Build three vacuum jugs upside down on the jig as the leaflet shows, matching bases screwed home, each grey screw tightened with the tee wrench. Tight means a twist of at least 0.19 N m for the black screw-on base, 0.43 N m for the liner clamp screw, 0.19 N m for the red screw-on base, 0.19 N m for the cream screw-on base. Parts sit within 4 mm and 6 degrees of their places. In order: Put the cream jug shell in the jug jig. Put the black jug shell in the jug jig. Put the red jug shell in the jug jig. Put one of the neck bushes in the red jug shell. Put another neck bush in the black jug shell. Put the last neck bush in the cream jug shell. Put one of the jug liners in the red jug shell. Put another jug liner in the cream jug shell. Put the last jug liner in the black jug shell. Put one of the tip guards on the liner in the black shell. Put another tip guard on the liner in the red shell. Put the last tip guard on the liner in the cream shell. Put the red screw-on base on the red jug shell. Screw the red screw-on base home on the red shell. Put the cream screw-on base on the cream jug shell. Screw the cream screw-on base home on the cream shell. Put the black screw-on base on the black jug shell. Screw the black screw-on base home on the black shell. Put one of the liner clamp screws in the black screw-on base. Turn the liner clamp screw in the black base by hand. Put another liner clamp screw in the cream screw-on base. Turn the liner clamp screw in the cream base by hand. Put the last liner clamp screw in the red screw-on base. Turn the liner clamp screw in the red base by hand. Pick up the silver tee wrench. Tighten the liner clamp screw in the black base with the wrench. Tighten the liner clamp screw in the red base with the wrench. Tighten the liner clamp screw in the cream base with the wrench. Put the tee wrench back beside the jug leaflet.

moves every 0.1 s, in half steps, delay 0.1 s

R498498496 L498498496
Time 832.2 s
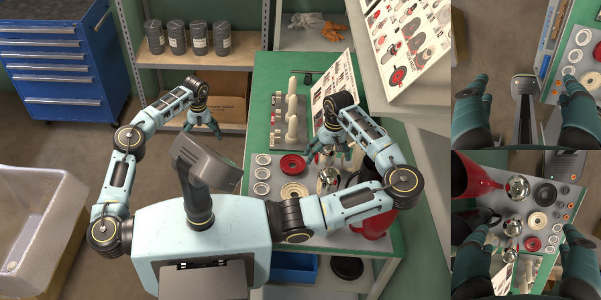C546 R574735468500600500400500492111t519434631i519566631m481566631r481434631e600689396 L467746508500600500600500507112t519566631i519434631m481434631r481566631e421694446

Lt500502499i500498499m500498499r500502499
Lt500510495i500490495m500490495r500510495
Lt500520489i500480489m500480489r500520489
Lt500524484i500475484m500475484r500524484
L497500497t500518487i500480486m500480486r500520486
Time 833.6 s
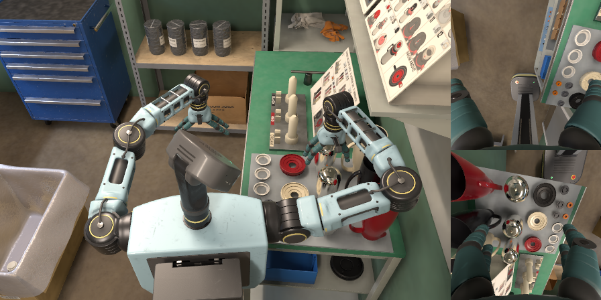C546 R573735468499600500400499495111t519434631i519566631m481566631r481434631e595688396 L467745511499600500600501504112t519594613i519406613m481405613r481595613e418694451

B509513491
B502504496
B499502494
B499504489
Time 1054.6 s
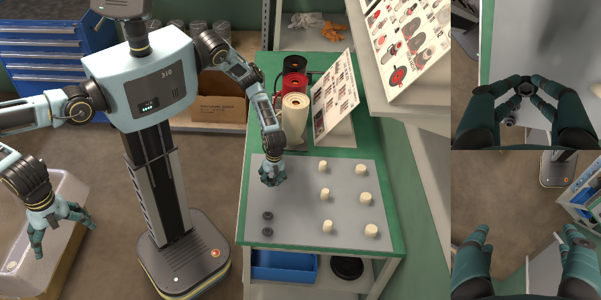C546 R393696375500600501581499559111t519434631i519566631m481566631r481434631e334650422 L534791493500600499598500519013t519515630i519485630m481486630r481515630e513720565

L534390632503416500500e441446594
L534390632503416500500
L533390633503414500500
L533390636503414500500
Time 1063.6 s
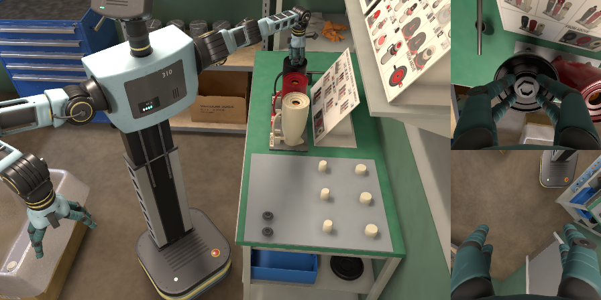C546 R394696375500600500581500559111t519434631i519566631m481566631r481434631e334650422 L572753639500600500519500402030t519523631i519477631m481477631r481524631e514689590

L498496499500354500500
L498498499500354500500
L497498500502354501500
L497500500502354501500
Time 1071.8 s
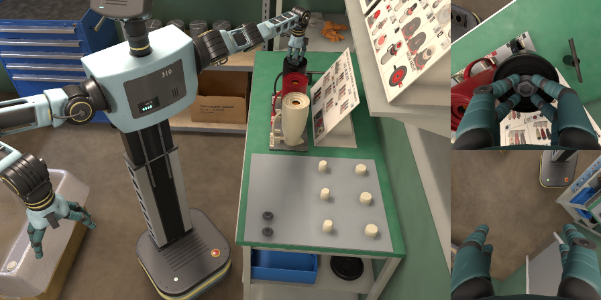C546 R393696375500600500581500559111t519434631i519566631m481566631r481434631e334649422 L572753638500600500559500581015t518516631i519484632m481485632r481516631e515692588

L499504502500644500500t500498499i500506498m500505498r500495498e500496503
L500504503500650500500t500494497i500512495m500511495r500488495
L502504501500650500500t500489495i500518493m500517492r500483493
L502504501500652500500m500517492r500482493
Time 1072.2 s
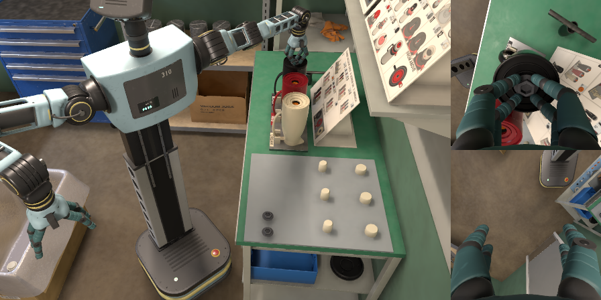C546 R393696375500600500581499559111t519434631i519566631m481566631r481434631e334649422 L572753638500600500598500521015t519516631i519485631m481486632r481515631e515691588

L502502501500652500500
L500502503500652500500i500518492r500483493e496498502
L500502503500650500500
L500502500498650499500
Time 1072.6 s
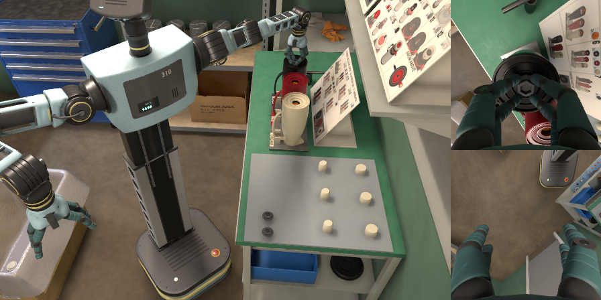C546 R393696375500600500581499559111t519434631i519566631m481566631r481434631e334649422 L572753639500600500581500442014t520515630i519485631m481487631r481514631e515690589

L500502500498650499500
L500502500500650500500
L500502500500650500500
L500502500500650500500e500498500
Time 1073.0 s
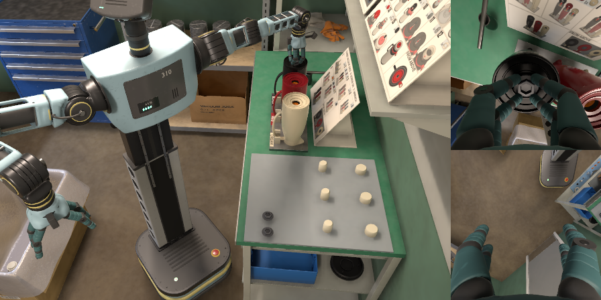C546 R393696375500600500581500559111t519434631i519566631m481566631r481434631e334650422 L572754639500600500511500401014t520515630i519485631m481487631r481514631e514689590

L500502500500642500500
L500500500500604500500t499494498i500512495m500510495r500489495
L500500500500560500500t499502499i500501498m500499498r500500498
L500496500t499507501i500494500m500492500r500507500
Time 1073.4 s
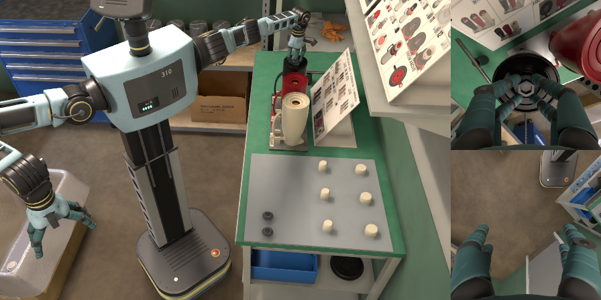C546 R393696375500600500581500559111t519434631i519566631m481566631r481434631e334649422 L572754639500600500438500421014t520515630i519485631m481487631r481514631e514689590

L500488500t499508501i500492500m500490500r500509500
L500472500i500492501m500490501r500509501
L497462500i500496500m500495500r500504500e491496508
L497466500m500499500r500501500
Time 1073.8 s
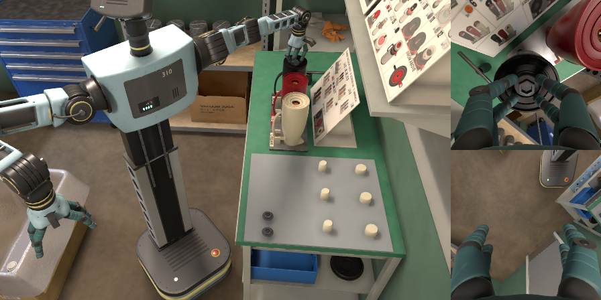C546 R394696375500600500581500559111t519434631i519566631m481566631r481434631e334649422 L572752639500600500430500428028t519522631i519479631m481479631r481522631e513688591

hold
hold
hold
hold
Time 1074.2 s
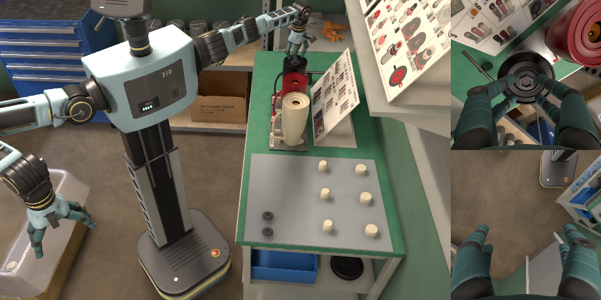C546 R394696375500600500581500559111t519434631i519566631m481566631r481434631e334650422 L572748639500600500430500428030t519523631i519477631m481477631r481523631e512688591

hold
L498498499
L497498497
L495498496
L497498497
hold
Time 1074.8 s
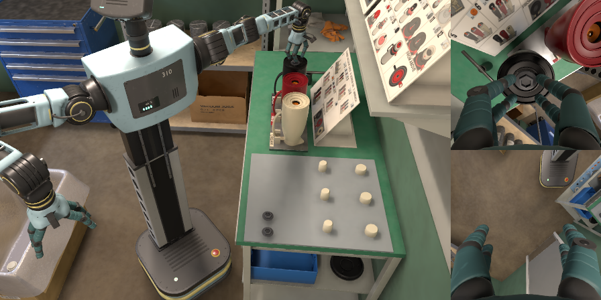C546 R394696375500600500581500559111t519434631i519566631m481566631r481434631e334650422 L572748638500600500430500428030t519523631i519477631m481477631r481523631e512688592

hold
L504492483500496500500t500503500i500497500m500497500r500503500
L511484462500488500500e483520502
L521472424500474500500r500502500e476538498
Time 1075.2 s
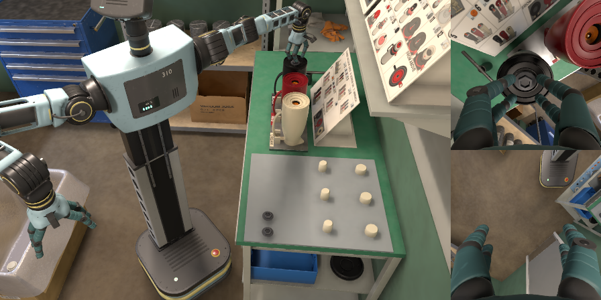C546 R394696375500600500581500559111t519434631i519566631m481566631r481434631e334650422 L572747637500600500431500427032t519524631i519476631m481476631r481524631e511688592

L531466391500462500500e478546492
L535472360500450500500e483552486
L537484342500444500500e490546484
L537494333497440500500
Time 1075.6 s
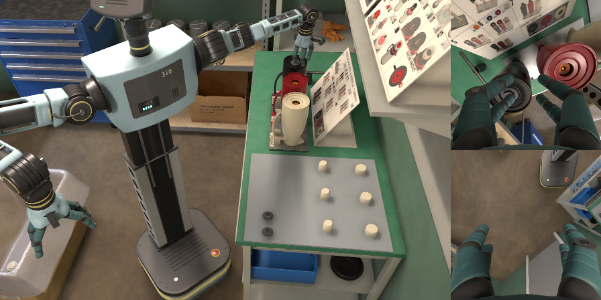C546 R394696375500600500581500559111t519434631i519566631m481566631r481434631e334649422 L577743620500600501448501415035t519526631i519474631m481474631r481525631e507695591

L535498329497440500500
L528500328496438499500
L522500326496438499500e517520480
L515500325496436499500e521508484
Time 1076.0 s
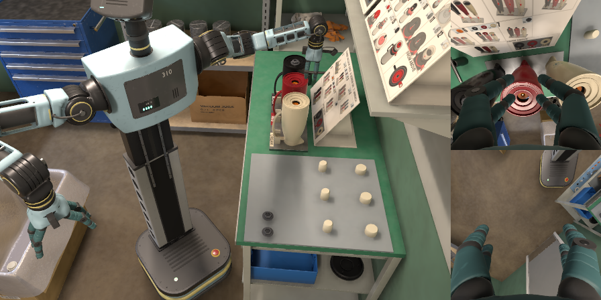C546 R394696375500600500581500559111t519434631i519566631m481566631r481434631e334649422 L583743593500600502479502402036t519526631i519474631m481474631r481525631e507701588

L507500325497436500500e526492490
L499504325497436500500e533494486
L492510327497434500500e537488487
L484524331497434500500e538494479
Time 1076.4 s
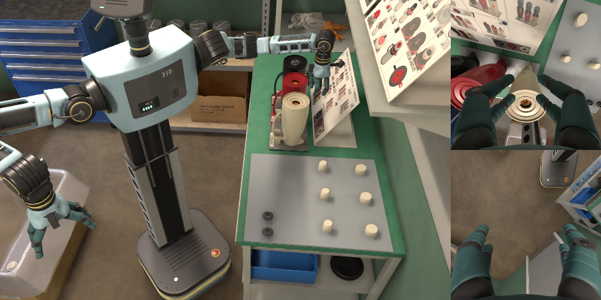C546 R394696375500600500581500559111t519434631i519566631m481566631r481434631e334649422 L584743565500600502514502401036t519526631i519474631m481474631r481525631e511702585

L476538335496436502500e537502474
L471554341494438501500
L465566344496438499500
L461572349496438499500
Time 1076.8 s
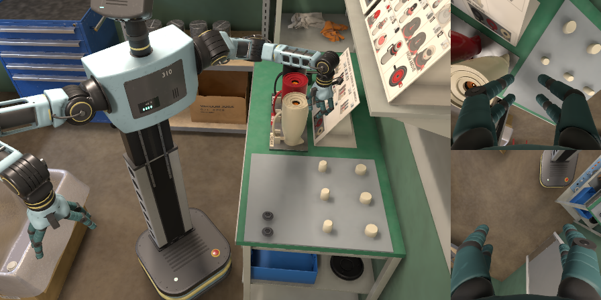C546 R394696375500600500581500559111t519434631i519566631m481566631r481434631e334649422 L581750538500600501548501412036t519526631i519474631m481474631r481525631e518701581

L456574349497440500500e534532443
L449574354497440500500e528542435
L442574356497440500500e518554424
L438574358497440497500e506564417
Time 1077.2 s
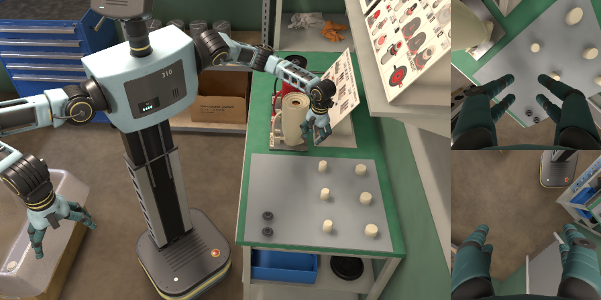C546 R394696375500600500581500559111t519434631i519566631m481566631r481434631e334649422 L574762514499600501574501433036t519526631i519474631m481474631r481525631e524706573

L433574359497442497500e494572407
L426574361498442499500e482574402
L419574363497442500500e472572396
L415572365497442500500e475558399
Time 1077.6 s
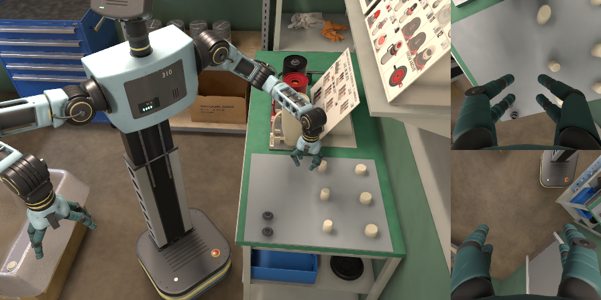C546 R394696375500600500581500559111t519434631i519566631m481566631r481434631e334650422 L563774492500600501592501461036t519526631i519474631m481474631r481525631e524717558

L411572366498444499500e476546400
L407572371498444499500e482532405
L403572376498446499500e488522407
L399572380498446499500e491512407
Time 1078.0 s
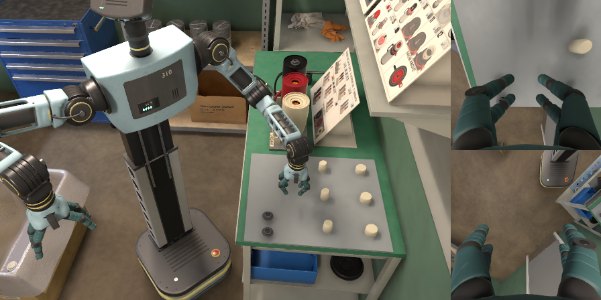C546 R394696375500600500581500559111t519434631i519566631m481566631r481434631e334650422 L549786470500600501600501492036t519526631i519474631m481474631r481525631e520725542

L398572385498448499500e491506404
L403566397498452499500e488500407
L416558410497458500500e486496413
L435544434497466500500e489494431
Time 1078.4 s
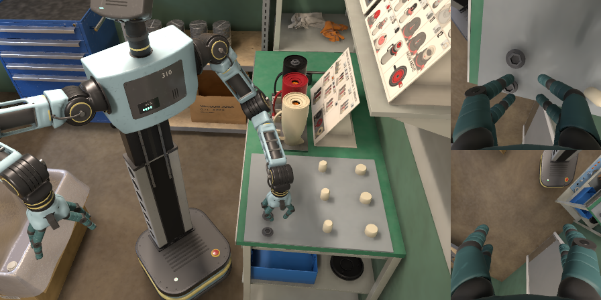C546 R394696374500600500581500559111t519434631i519566631m481566631r481434631e334650422 L533797452500600501598500520036t519526631i519474631m481474631r481525631e518727527

L457530454497476500500e490496450
L475518477
hold
hold
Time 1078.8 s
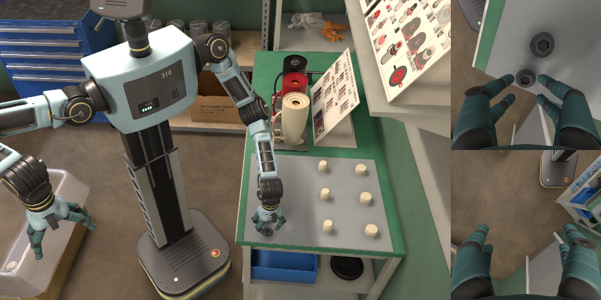C546 R393696374500600501581499559111t519434631i519566631m481566631r481434631e334650422 L526802444500600500595500532036t519526631i519474631m481474631r481525631e516726517

hold
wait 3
L502500504
L503500505
hold
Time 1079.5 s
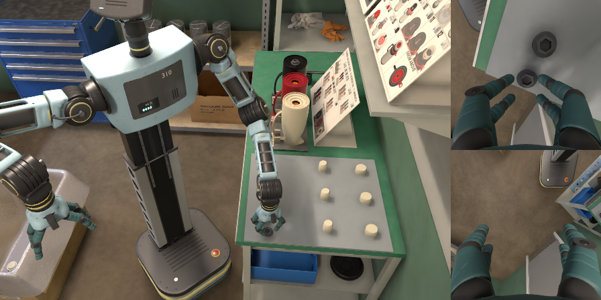C546 R393696374500600501581499559111t519434631i519566631m481566631r481434631e334650422 L526802444500600500595500533036t519526631i519474631m481474631r481525631e516726517

hold
hold
L500508503500498500500
L500518503500496500500
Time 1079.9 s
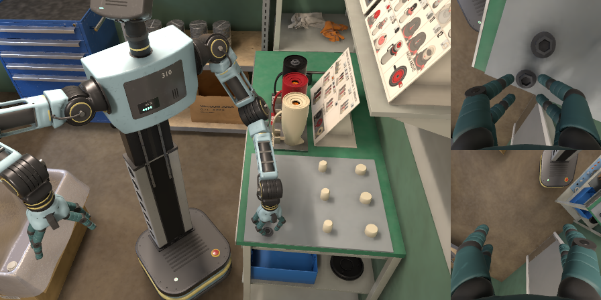C546 R393696374500600501581499559111t519434631i519566631m481566631r481434631e334650422 L526802444500600500595500533036t519526631i519474631m481474631r481525631e516726517

L500530503500494500500e497498487
L500538503e501494483
L500536503500496500500e501494483
L500528503t500495500i500505500m500505500r500495500
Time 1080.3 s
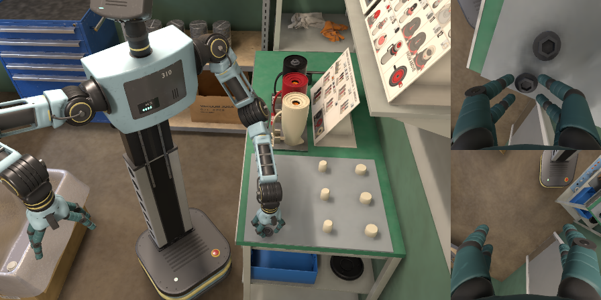C546 R393696374500600501581499559111t519434631i519566631m481566631r481434631e334650422 L526807444500600500594500535036t519526631i519474631m481474631r481525631e516726516

L500516503500500500500
L500506503498502499500t500495500
Lt500495500i500505500m500505500r500495500
L500500503500504500500t500495500i500505500m500505500r500495500
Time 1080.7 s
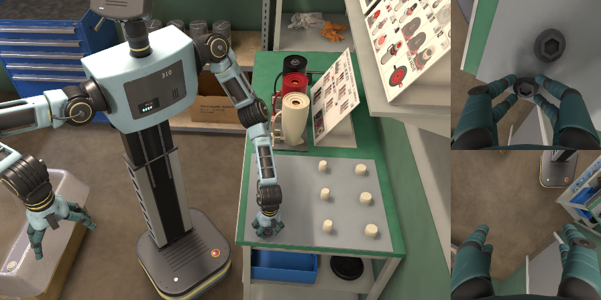C546 R393696374500600501581499559111t519434631i519566631m481566631r481434631e334650422 L526810444500600500594500535026t519521631i519479631m481479631r481521631e516726514

L500500503500504500500t499500500m500499500
L500500503500504500500t500497499i500504499m500504499r500496499
Lt500494498i500508497m500509497r500492497
hold
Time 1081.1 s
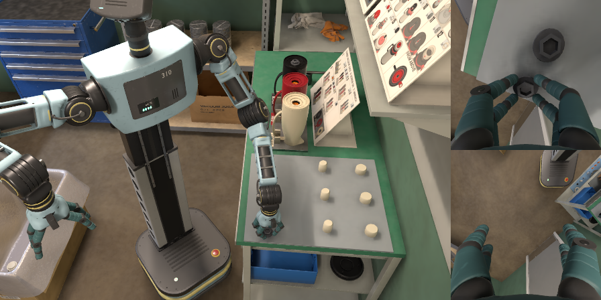C546 R393696374500600501581499559111t519434631i519566631m481566631r481434631e334650422 L526810444500600500594500533022t519519631i519481631m481480631r481519631e516726514

Lm500507498
Lt500496498i500507498m500506498r500493498
Lt500495499i500507498m500507498r500493498
Lt500495498i500509497m500509497r500491497
L502492504t500494498i500510497m500510497r500490497
